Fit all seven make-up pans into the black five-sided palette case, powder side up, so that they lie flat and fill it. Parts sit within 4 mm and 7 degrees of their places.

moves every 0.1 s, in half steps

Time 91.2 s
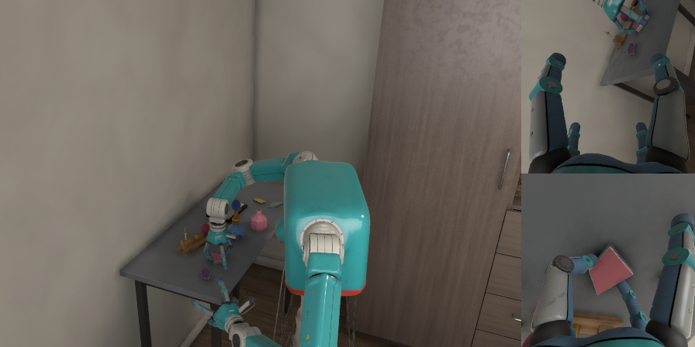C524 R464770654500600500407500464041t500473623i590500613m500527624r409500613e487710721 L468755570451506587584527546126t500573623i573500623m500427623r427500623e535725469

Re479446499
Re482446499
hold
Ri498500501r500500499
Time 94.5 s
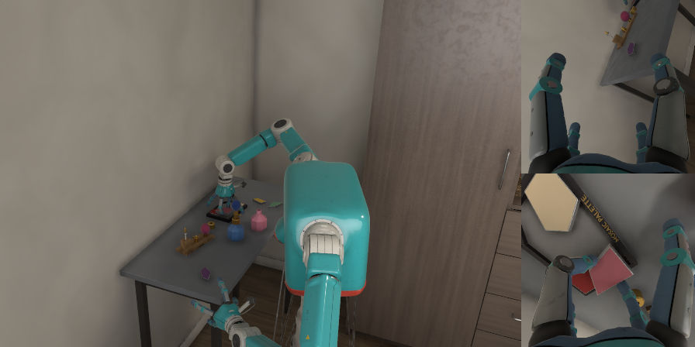C524 R466762735500600500463500407041t500473623i584500617m500527624r415500617e528677753 L468755570451506587584527546126t500573623i573500623m500427623r427500623e535725469

R502502499
R503508500503500500500
hold
hold
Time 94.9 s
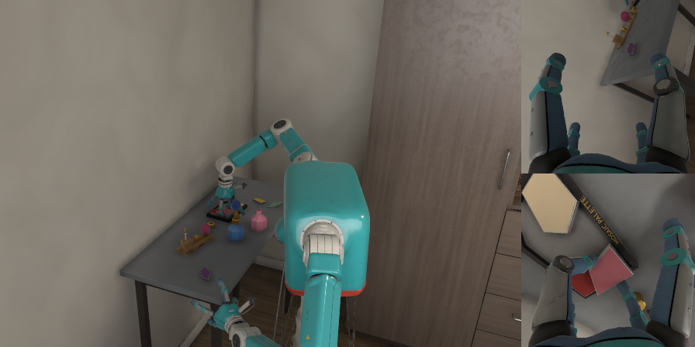C524 R467764735500600501463501407041t500473623i584500617m500527624r415500617e528677753 L468755570451506587584527546126t500573623i573500623m500427623r427500623e535725469

hold
R500500500498498501500
hold
R503504500
R503506500
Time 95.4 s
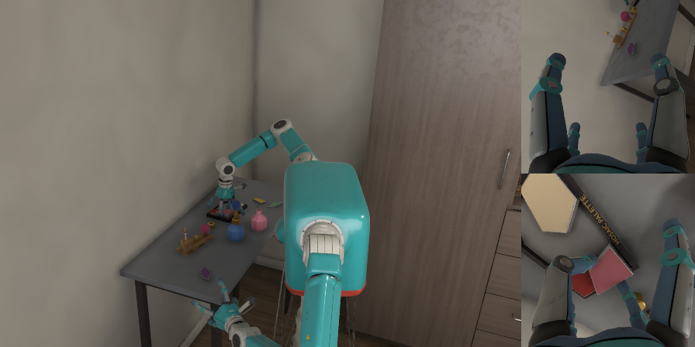C524 R467764735500600501463500407041t500473623i584500617m500527624r415500617e528678753 L468755570451506587584527546126t500573623i573500623m500427623r427500623e535725469

R502510499
R500510500
R502504499
R500500497t500504498m500494498e493494498
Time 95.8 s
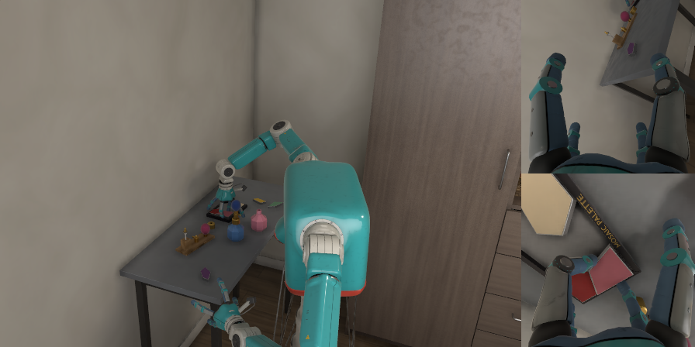C524 R467767735500600501463500407041t500473623i584500617m500527624r415500617e528679753 L468755570451506587584527546126t500573623i573500623m500427623r427500623e535725469

Rt500501500m500498500e493494498
Rt500499500m500501500
Rt500498500m500502500
Rt500497500m500504500
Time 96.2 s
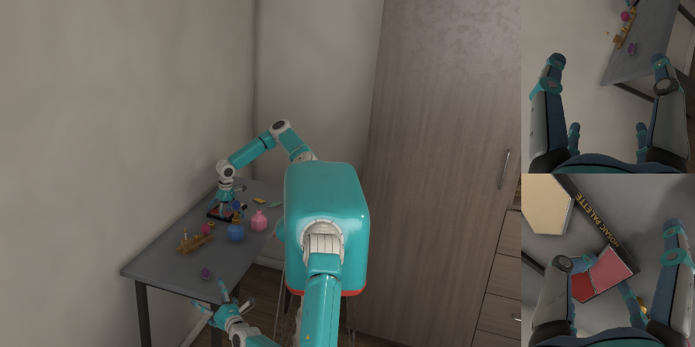C524 R467767735500600501463500407043t500471624i584500617m500528624r415500617e527678753 L468755570451506587584527546126t500573623i573500623m500427623r427500623e535725469

Rt500497500m500504500
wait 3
Rm500501500
hold
hold
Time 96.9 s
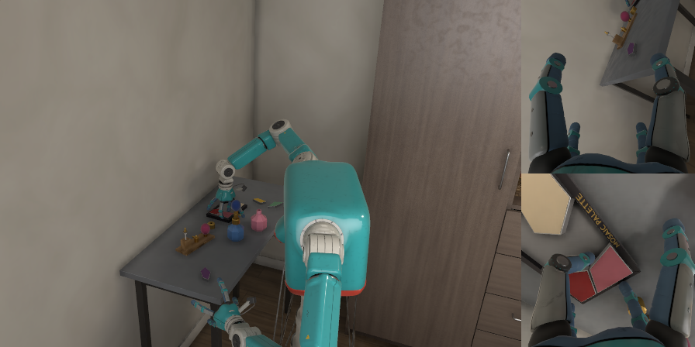C524 R467767735500600501463500407050t500468624i584500617m500531624r415500617e527678753 L468755570451506587584527546126t500573623i573500623m500427623r427500623e535725469

R502484499
R502470499
R501452494500502500500i505500497r495500497
R499438486500504500500t500502499i512500491m500498499r488500492
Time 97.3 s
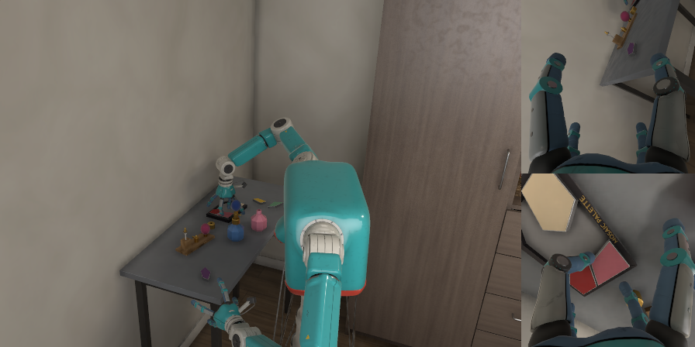C524 R467763734500600501463500407050t500468624i584500617m500532624r415500617e528675753 L468755570451506587584527546126t500573623i573500623m500427623r427500623e535725469

R497420470500510503500t500506498i509500493m500493498r491500494
R496406458500514503500t500503500i508500494m500497500r492500494
R494396449499514506500t500503499i502500498m500495499r498500498
R496394445499516508500t500499501i502500498m500501501r498500498
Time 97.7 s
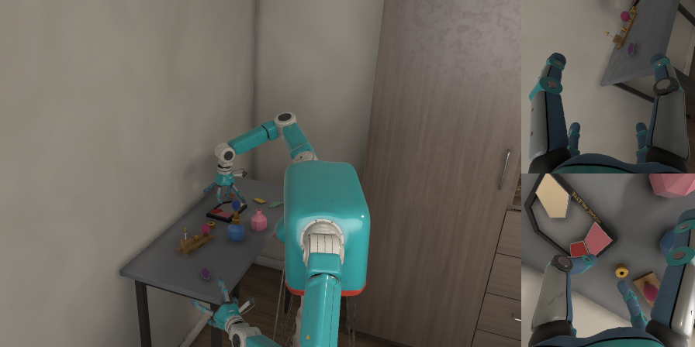C524 R466742726497600501455499411042t500472623i595500609m500527623r405500609e531669753 L468755570451506587584527546126t500573623i573500623m500427623r427500623e535725469

R495396438500518513500r499500499
R494404429498520517500t500499501
R492432410495526524500m500501500
R491462393493532528500
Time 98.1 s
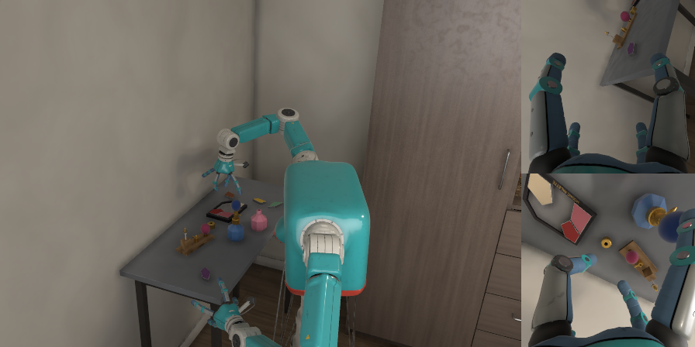C524 R464723710484599501442492419044t500471623i596500608m500528623r404500608e530665751 L468755570451506587584527546126t500573623i573500623m500427623r427500623e535725469

R491494386493534528500
R490520385491532524500e417526478
R488538386488532517500e400534465
R489546390488532507500
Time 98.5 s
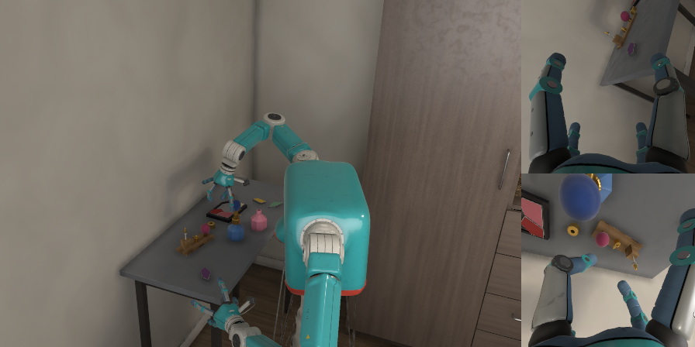C524 R461725688469595502429478434044t500471624i596500608m500528623r404500608e513670747 L468755570451506587584527546126t500573623i573500623m500427623r427500623e535725469

R490554395488530497500
R491562399489530489500
R492566400491530482500
R490566402493528478500
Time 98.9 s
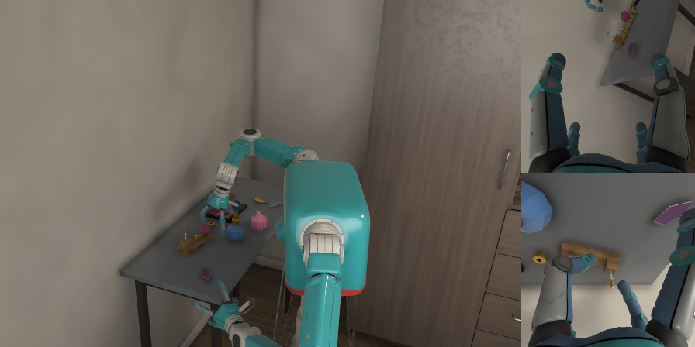C524 R459740663476597501413479456044t500471624i596500608m500528623r404500608e490683731 L468755570451506587584527546126t500573623i573500623m500427623r427500623e535725469

R489566400493528475500
R490566402493528475500
R492562408496528478500e456548410
R493558415497526482500
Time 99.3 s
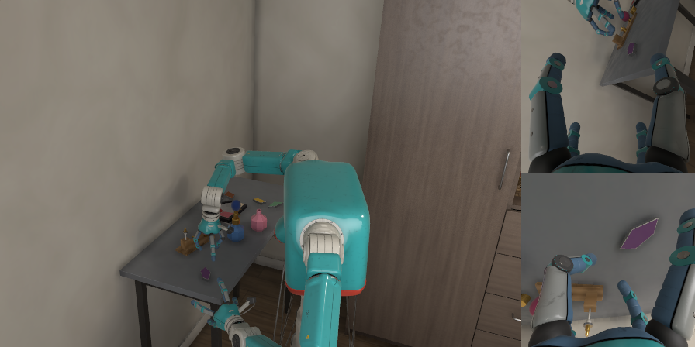C524 R456754642494600501403495477044t500471624i596500608m500528623r404500608e477695710 L468755570451507587584527546126t500573623i573500623m500427623r427500623e535725469

R494548426497520490500
R496538442498516494500
R498524461499512498500
R499514476500508500500
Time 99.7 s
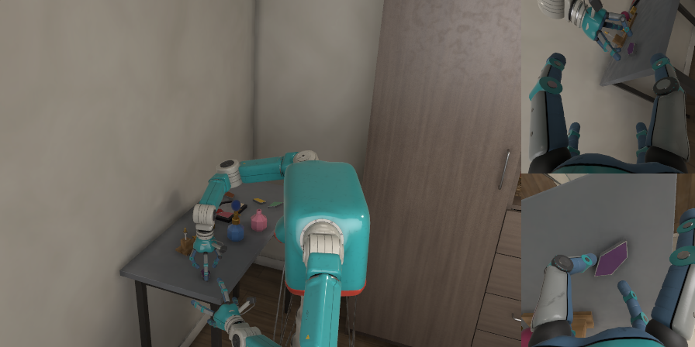C524 R455763629500600500401501489044t500471624i596500608m500528623r404500608e473702697 L468755570451506587584527546126t500573623i573500623m500427623r427500623e535725469

R499506488
hold
hold
hold
R503508500
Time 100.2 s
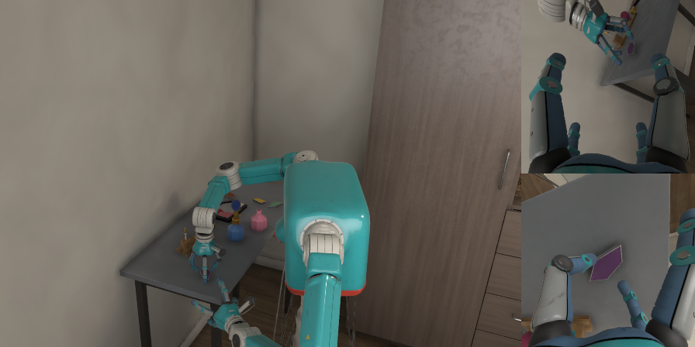C524 R455765627500600500400500491044t500471624i596500608m500528623r404500608e473703696 L468755570451506587584527546126t500573623i573500623m500427623r427500623e535725469

R503518500
R503520500
R503516500499500498500t500505500m500496500
R503512500t500506500m500495500
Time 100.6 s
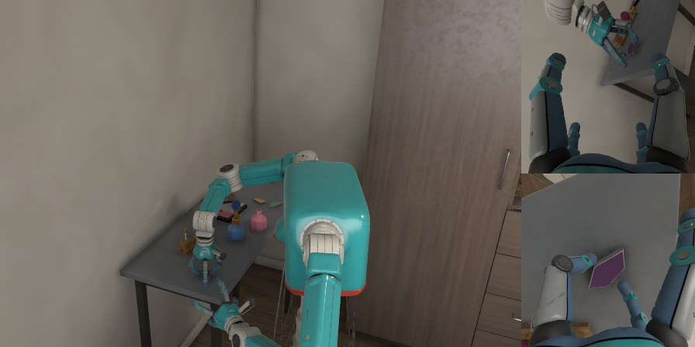C524 R455769627501600500400501491043t500472624i596500608m500528623r404500608e474706696 L468755570451506587584527546126t500573623i573500623m500427623r427500623e535725469

R500506500500500500500t500506500
Rt500506500m500495500
Rt500506500m500495500
Rt500506500m500495500
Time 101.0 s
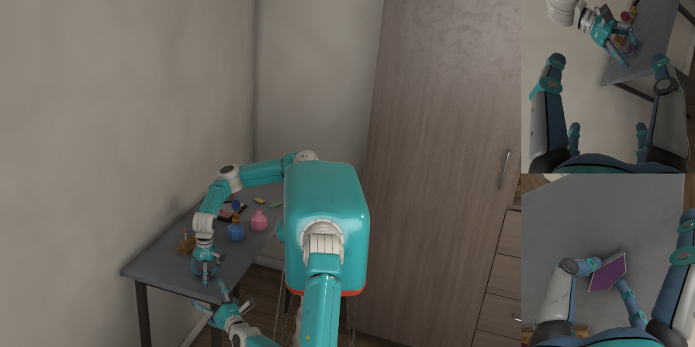C524 R455770627501600500400501491031t500479624i596500608m500523623r404500608e474706695 L468755570451506587584527546126t500573623i573500623m500427623r427500623e535725469

Rt500503499m500497499
Rt500504497i499500501m500493497r504500503
Ri498500502r505500504
Rt500506498i497500503m500491497r505500504
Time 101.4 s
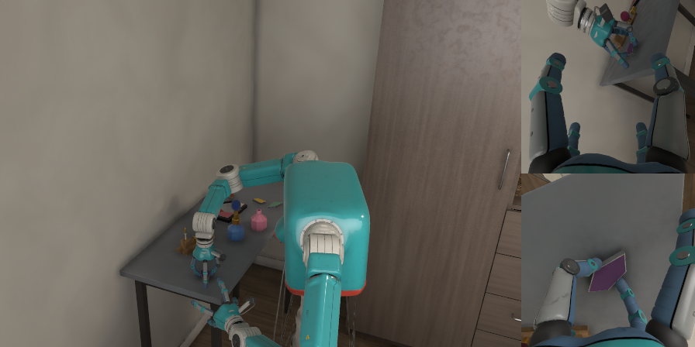C524 R455770627501600500400501491029t500480623i595500609m500522623r406500611e474706695 L468755570451506587584527546126t500573623i573500623m500427623r427500623e535725469

R503486500i496500503r505500504
R501474504500502500500i495500504r505500504
R497466522500508500500i495500504r505500504
R494466548500514500500i496500503r505500503
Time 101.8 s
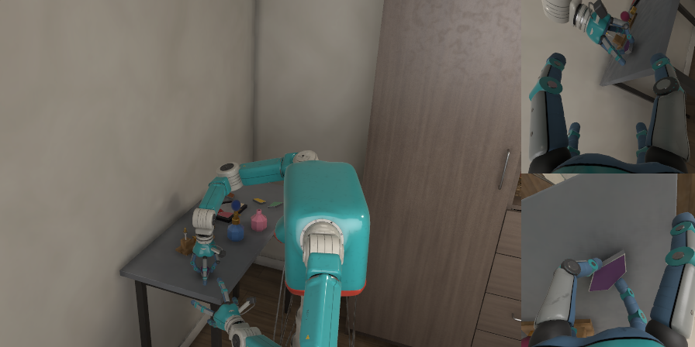C524 R455766629501600500400501494028t500480624i591500613m500522624r412500615e474704698 L468755570451506587584527546126t500573623i573500623m500427623r427500623e535725469

R490464573500522500500i496500503r503500502
R489462591500528500500i495500503e524470580
R490462599500532500500e530466582
R489460597500532500500
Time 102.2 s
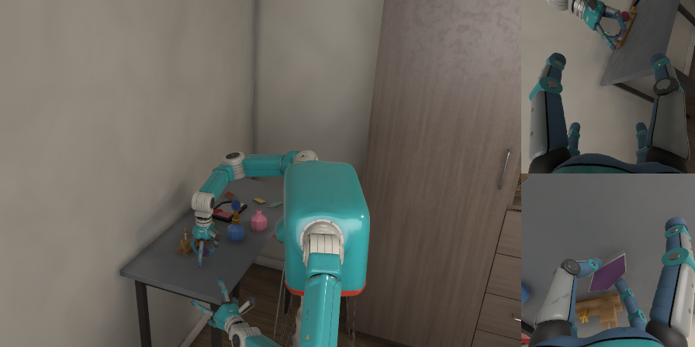C524 R452758647501600500401501514028t500480624i586500616m500522624r414500617e479698714 L468755570451506587584527546126t500573623i573500623m500427623r427500623e535725469

R491462597500530500500
R493462599500532500500
R494462600502532499500
R495464599502532499500
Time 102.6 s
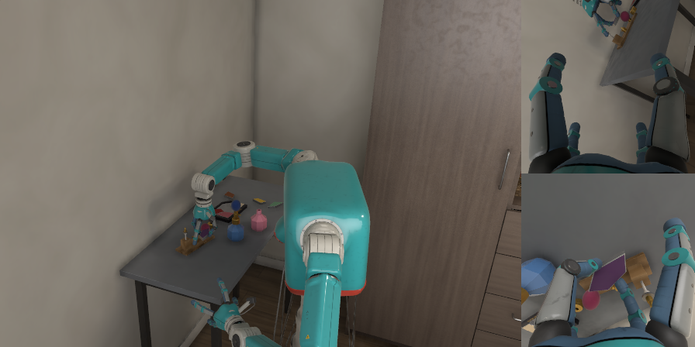C524 R451750669501600500407501537028t500480624i585500617m500522624r414500617e489692729 L468755570451506587584527546126t500573623i573500623m500427623r427500623e535725469

R499468601501532502500
R502474602501532502500
R506486604500532500500
R508500605500534500500e561476544
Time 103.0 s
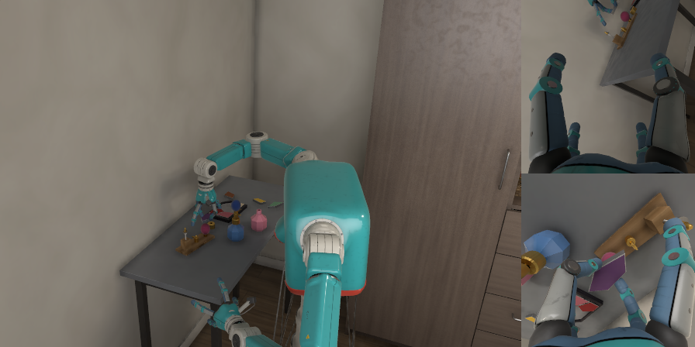C524 R451745688500600500417500556028t500480624i585500617m500522624r414500617e502686741 L468755570451506587584527546126t500573623i573500623m500427623r427500623e535725469

R511512603500534500500e559476538
R514518600500532500500
R517522601502532499500
R519524601503532500500
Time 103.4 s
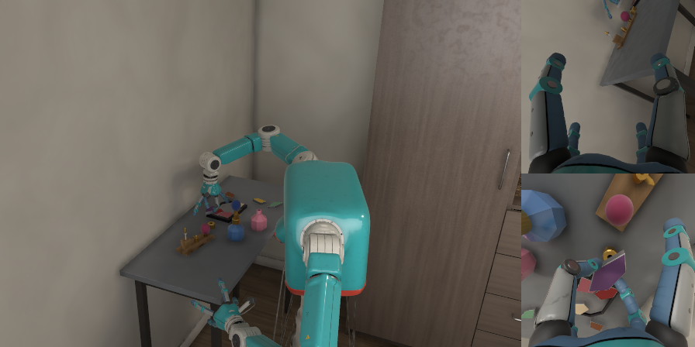C524 R454749714501600500436500577028t500480624i585500617m500522624r414500617e515682749 L468755570451506587584527546126t500573623i573500623m500427623r427500623e535725469

R524524600501532502500
R525524599500532500500
R527524598500532500500
R530524598501532502500
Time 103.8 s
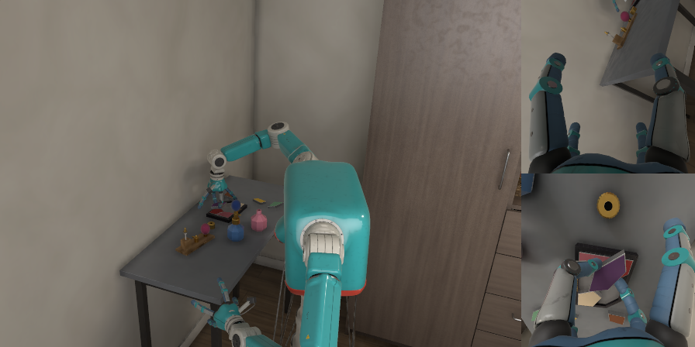C524 R458754733501600500454500589028t500480624i585500617m500522624r414500617e525680753 L468755570451506587584527546126t500573623i573500623m500427623r427500623e535725469

R531524597501532502500
R531522592500530500500
R525520579500526500500
R521516564500520500500
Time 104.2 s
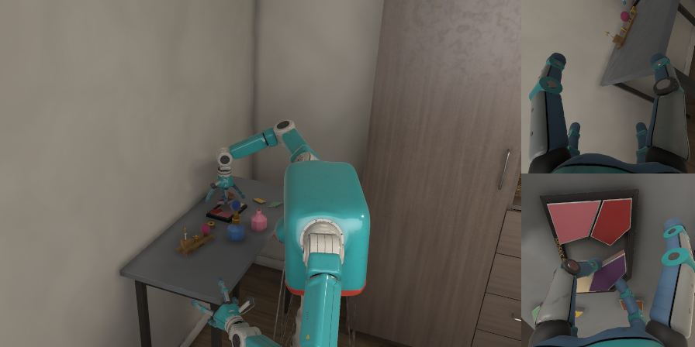C524 R465760755500600500478500598028t500480624i585500617m500522624r415500617e531679754 L468755570451506587584527546126t500573623i573500623m500427623r427500623e535725469

R516510543500514500500
R511506527500510500500
R504502512
hold
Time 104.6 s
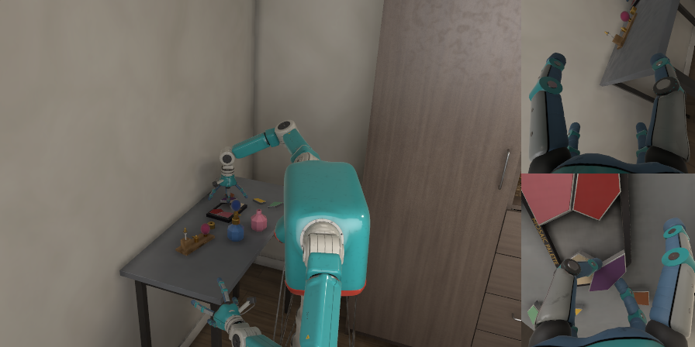C524 R468763762500600500486500599028t500480624i585500617m500522624r415500617e532679754 L468755570451506587584527546126t500573623i573500623m500427623r427500623e535725469

hold
R502498499
hold
R498502501500500497500
R496504501501498494500
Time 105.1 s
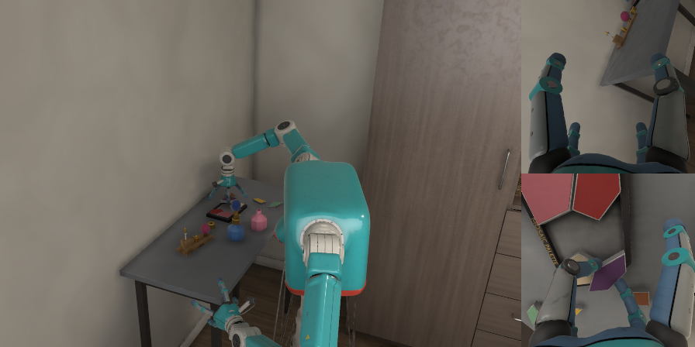C524 R467763762501600500486500599028t500480624i585500617m500522624r414500617e532680754 L468755570451506587584527546126t500573623i573500623m500427623r427500623e535725469

R497504500499498496500
R500500500
hold
hold
hold
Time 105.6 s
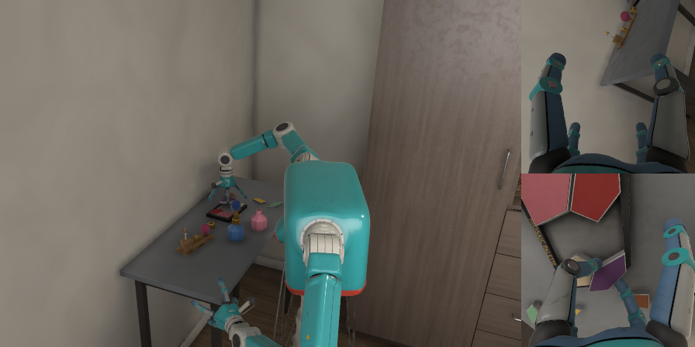C524 R467764762503600500485500599028t500480624i585500617m500522624r415500617e531681754 L468755570451506587584527546126t500573623i573500623m500427623r427500623e535725469

R500498503501502502500
R500502503
R501506502
R502508499
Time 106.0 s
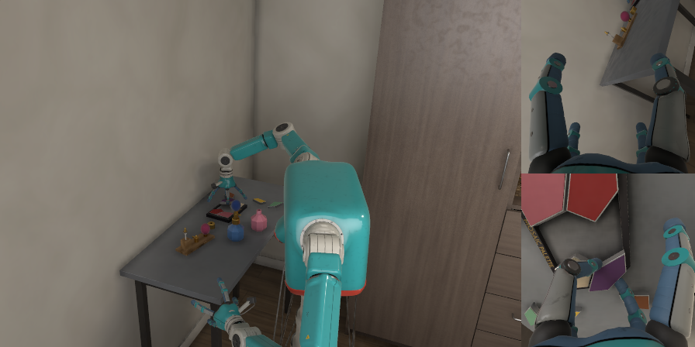C524 R467765762502600501486500599028t500480624i585500617m500522624r415500617e531681754 L468755570451506587584527546126t500573623i573500623m500427623r427500623e535725469

R502508499
R501504502
R502500503t500505498m500494498r501500500
Rt500502499m500498499r501500500
Rt500499500m500501500r499500500
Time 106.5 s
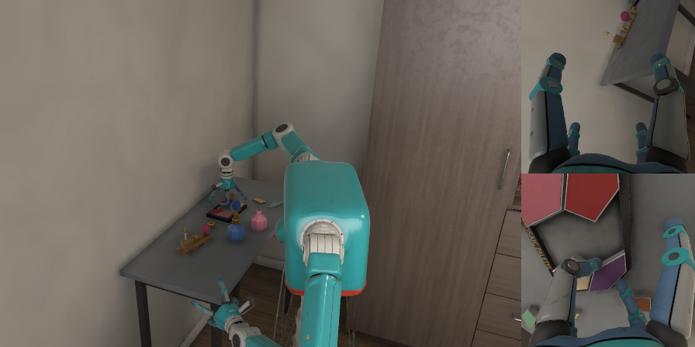C524 R467766763502600500486500599029t500480624i585500617m500522624r416500617e530682754 L468755570451506587584527546126t500573623i573500623m500427623r427500623e535725469

Rt500498500m500502500r499500500
Rt500497500m500504500
Rt500496500m500504500
Rt500496500i501500499m500502500r499500499
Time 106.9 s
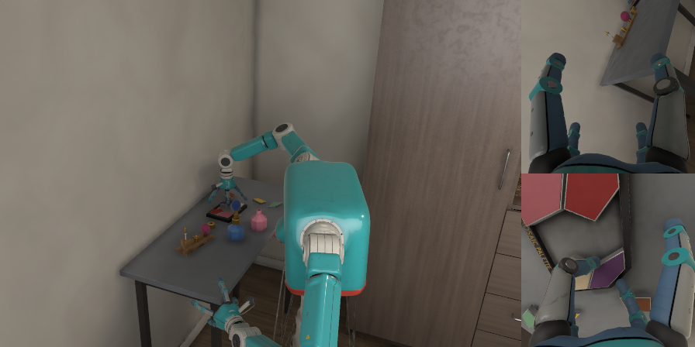C524 R467766763502600501486500599035t500477624i585500617m500525624r415500617e530682754 L468755570451506587584527546126t500573623i573500623m500427623r427500623e535725469

Ri506500496r494500496
Rt500499499i509500494m500499500r492500494
Ri509500494r492500494
Rt500501499i506500495
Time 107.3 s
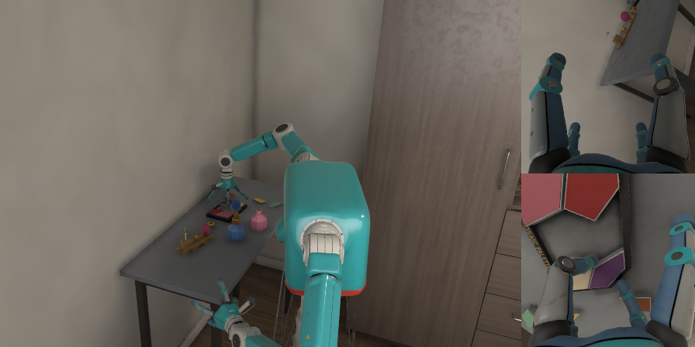C524 R467766763502600501486500599038t500474623i592500612m500526624r408500612e530682754 L468755570451506587584527546126t500573623i573500623m500427623r427500623e535725469

Ri504500497r497500497
Rr497500497
hold
Rr498500498
R500496500
R500486500
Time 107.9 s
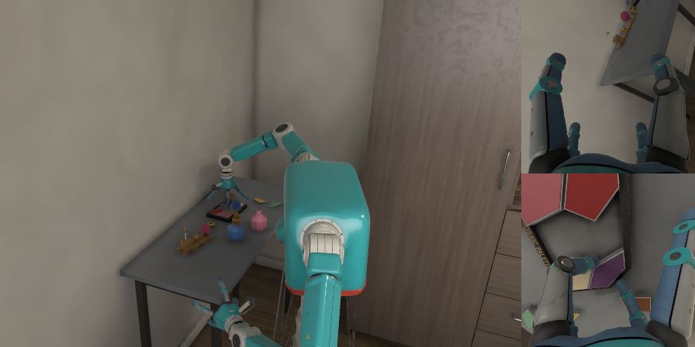C524 R467766763502600501486500599037t500475623i596500609m500525624r407500612e530682754 L468755570451506587584527546126t500573623i573500623m500427623r427500623e535725469

R501476502r498500498
R502468509500508500500
R503468518500518500500t500496500m500504500r498500498
R504482532501534502500t500494500m500506500r495500496
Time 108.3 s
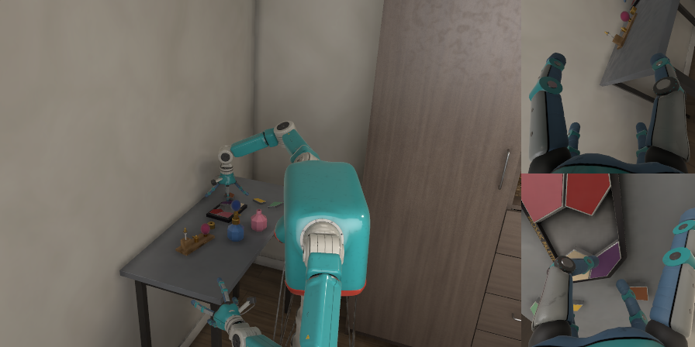C524 R467761765502600500492500600038t500474623i596500609m500526624r409500613e532679754 L468755570451506587584527546126t500573623i573500623m500427623r427500623e535725469

R507496545501548502500
R507506552500554500500e493504498
R507508552500556500500
R507508552501556502500
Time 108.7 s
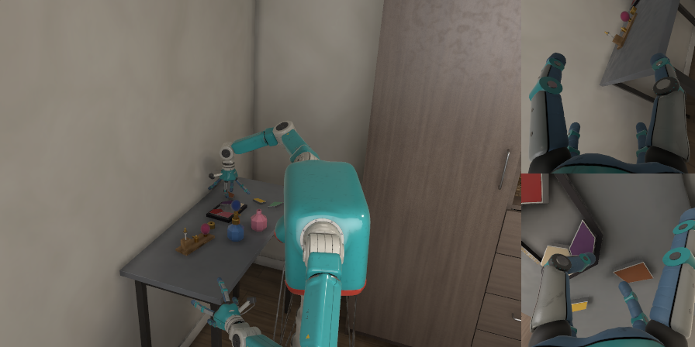C524 R468761775502600500531500595049t500469623i596500609m500531624r405500609e530680754 L468755570451506587584527546126t500573623i573500623m500427623r427500623e535725470

R508508550501552502500
R506506541501542502500
R506506531501534502500
R504506522501524502500
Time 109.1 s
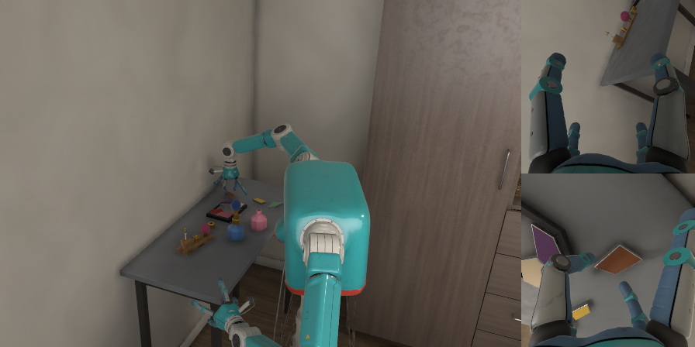C524 R470763784501600500561500580049t500469623i596500609m500531624r404500609e529683754 L468755570451506587584527546126t500573623i573500623m500427623r427500623e535725470

R503504513500514500500
R500500507500506500500
hold
hold
R502498499
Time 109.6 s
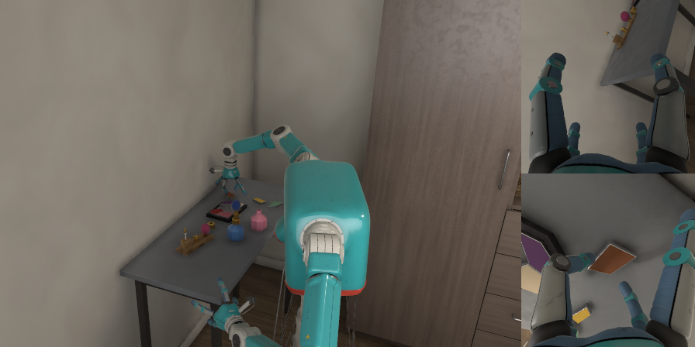C524 R470764786501600500566500575049t500469623i596500609m500531624r404500609e528685754 L468755570451506587584527546126t500573623i573500623m500427623r427500623e535725470

R500500500
R498508501
R496518501
R496520501
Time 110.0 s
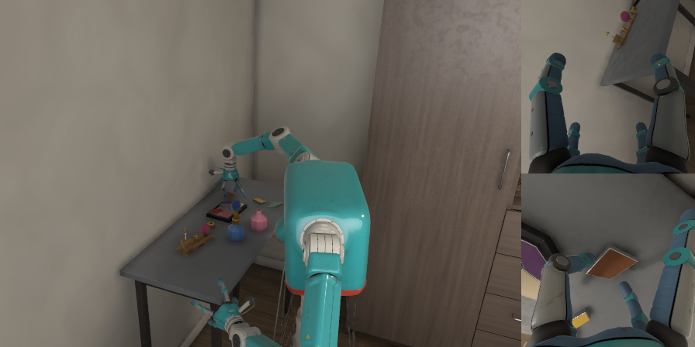C524 R469767787501600500566500575049t500469623i596500609m500531624r404500609e527686753 L468755570451506587584527546126t500573623i573500623m500427623r427500623e535725470

R498516501t500504500m500495500
R501512502t500505500m500494500
R502508499t500505500
Rt500505500m500494499
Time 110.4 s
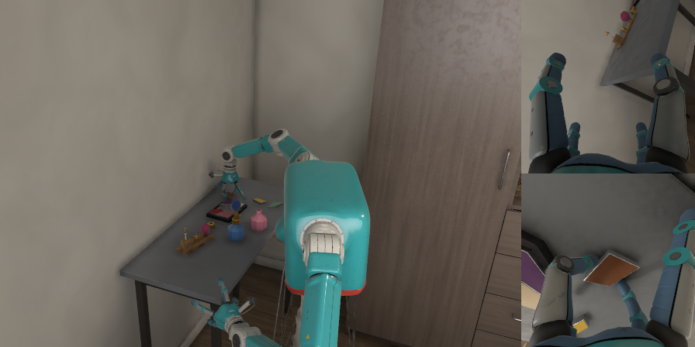C524 R469770787501600500566500575039t500474623i596500609m500526624r404500609e526689753 L468755570451506587584527546126t500573623i573500623m500427623r427500623e535725470

Rt500505500m500494499
Rt500505500m500494500
Rt500501499m500498499
Rt500504498i499500501m500494497r501500501
Ri497500503r503500503
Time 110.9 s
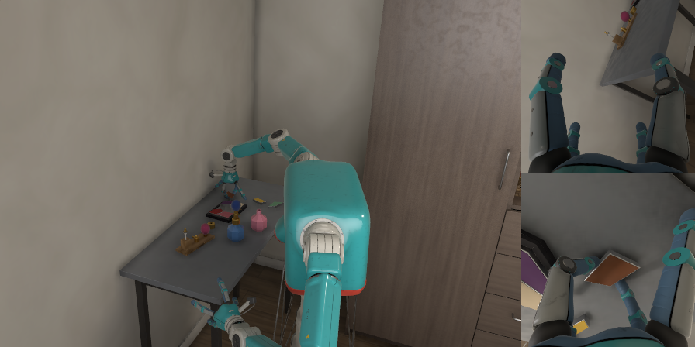C524 R469770787501600500566500575035t500476623i596500609m500524624r404500609e526689753 L468755570451506587584527546126t500573623i573500623m500427623r427500623e535725470

R500496500t500505499i495500504m500493498r504500503
R500486500r504500503
R502474499i496500503r503500502
R503470488500488500500t500505498i496500503r505500503
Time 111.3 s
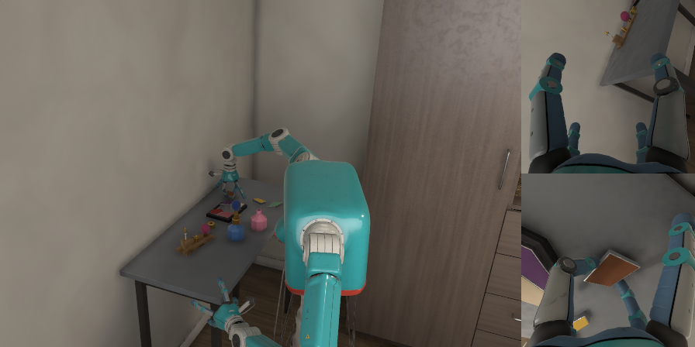C524 R469768787501600500566500575034t500476623i591500613m500523623r409500613e527687753 L468755570451506587584527546126t500573623i573500623m500427623r427500623e535725470

R505474476498472501500i495500503r505500504
R504476466498458501500
R507480457500448500500i497500502r503500502
R508482451500440500500
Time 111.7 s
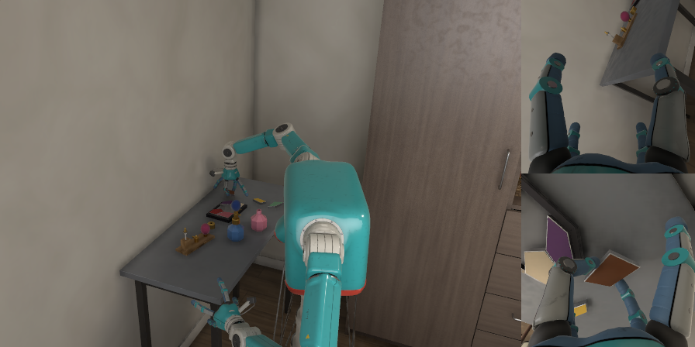C524 R470763779500600500541500591033t500477623i586500616m500523623r413500616e531682754 L468755570451506587584527546126t500573623i573500623m500427623r427500623e535725470

R508484448498436501500i498500501r500500499
R509488446498436501500r501500500
R509492446499436498500
R509494446499436498500
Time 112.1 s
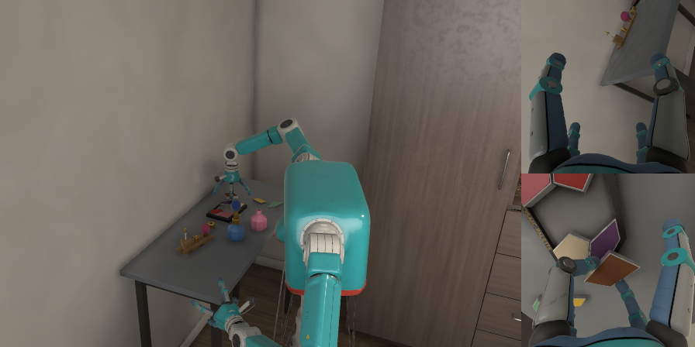C524 R472761768500600500493500600033t500477623i584500617m500523623r415500617e535677755 L468755570451506587584527546126t500573623i573500623m500427623r427500623e535725470

R507494447500436500500
R509496446498436501500
R509498446498436501500
R508500451500440500500
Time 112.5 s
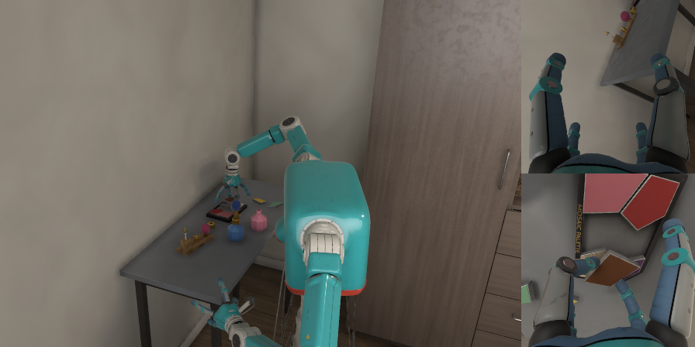C524 R473760756500600500447500585033t500477623i584500617m500523623r415500617e538675755 L468755570451506587584527546126t500573623i573500623m500427623r427500623e535725470

R508500454500444500500e499492498
R507502460499454498500
R504504469500464500500
R504506479498474501500
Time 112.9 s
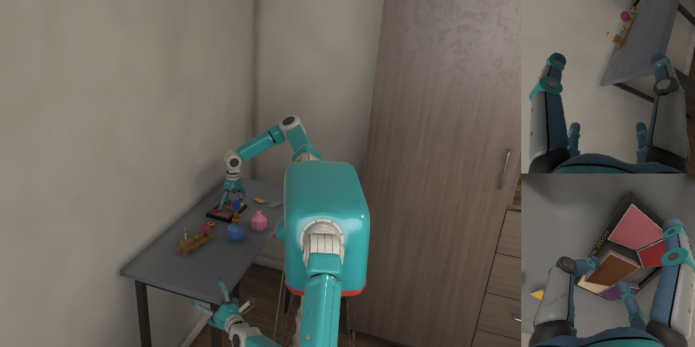C524 R474761747500600500420500561033t500477623i584500617m500523623r415500617e537674755 L468755570451506587584527546126t500573623i573500623m500427623r427500623e535725469

R503504485498482501500
hold
hold
R500498500
hold
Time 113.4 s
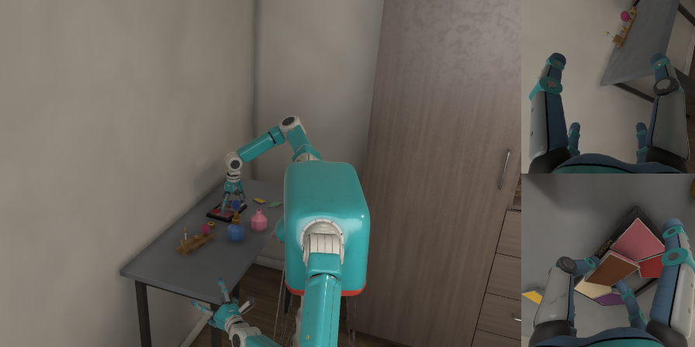C524 R475762745500600499416500554033t500477623i584500617m500523623r415500617e537674755 L468755570451506587584527546126t500573623i573500623m500427623r427500623e535725469

hold
hold
R499504506498500501500
R499508511498500504500
R500506507498500504500
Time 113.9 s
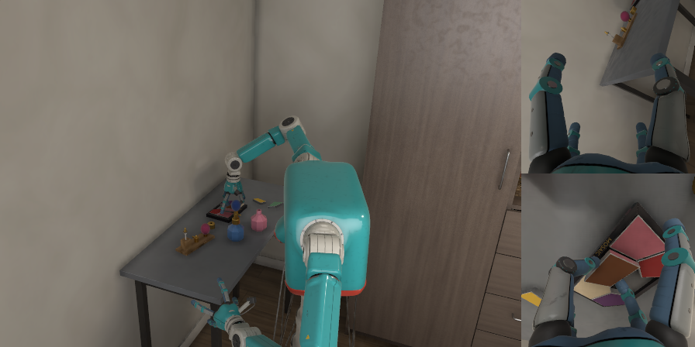C524 R474763746499600498416500554033t500477623i584500617m500523623r415500617e537675755 L468755570451506587584527546126t500573623i573500623m500427623r427500623e535725469

hold
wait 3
R500498500
R502500499
hold
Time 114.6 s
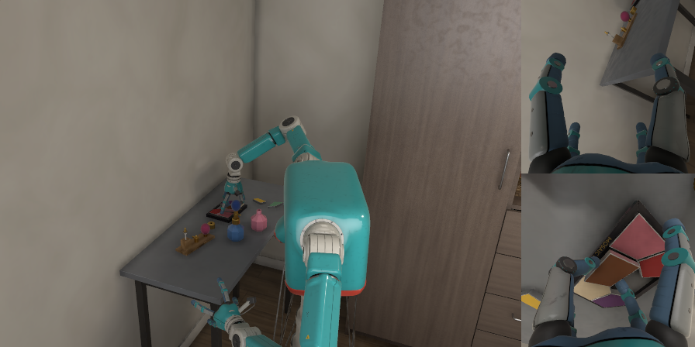C524 R474764746498600498416499554033t500477623i584500617m500523623r415500617e538675755 L468755570451506587584527546126t500573623i573500623m500427623r427500623e535725469

hold
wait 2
R499498498498498501500
R499502498
R500506500
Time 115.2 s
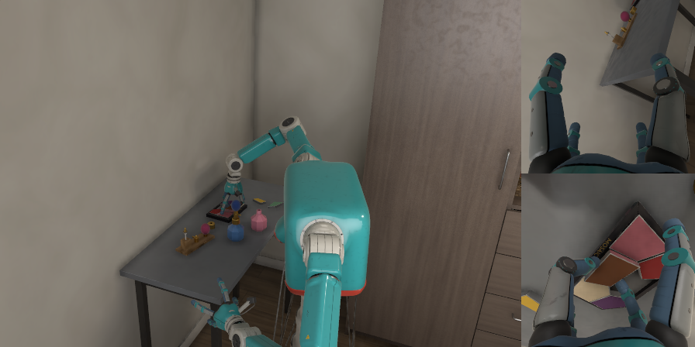C524 R474765746497600497415499553033t500477623i584500617m500523623r415500617e537675755 L468755570451506587584527546126t500573623i573500623m500427623r427500623e535725469

R501508502
R501508502
R502504499
R503500498t500503499m500494498
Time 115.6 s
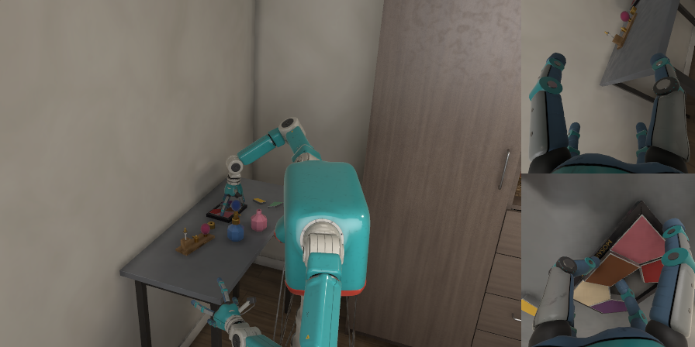C524 R474767746497600497416499553033t500477623i584500617m500523623r415500617e537676755 L468755570451506587584527546126t500573623i573500623m500427623r427500623e535725469

Rt500501500m500498500
Rt500499500m500501500
Rt500498500m500502500
Rt500497500m500503500
